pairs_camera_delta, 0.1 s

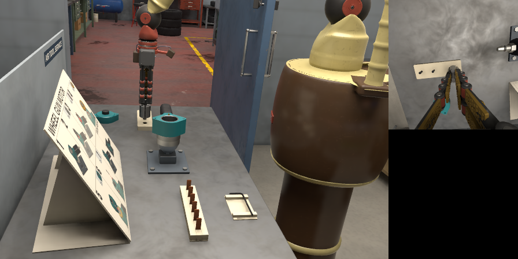R -173 -113 1307, -9 92 39, 8 39 -92, 10. Base. Camera 527, 8 -92 -39

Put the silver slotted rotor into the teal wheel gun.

position x=+2 y=-18 z=-43 rotation rx=+0.0 ry=+0.0 rz=-0.1 grip=-10 | base forward=+0 left=+0 turn_left=+0.0
